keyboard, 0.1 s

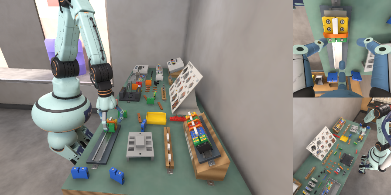R -173 420 574, 5 100 -2, 84 -5 -55, 75, tips 0 -46 146, 40 23 146, -39 23 146. Base. Camera 1328, 1 44 90, 100 -1 0

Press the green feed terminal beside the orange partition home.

> d6 f2 s1 x1
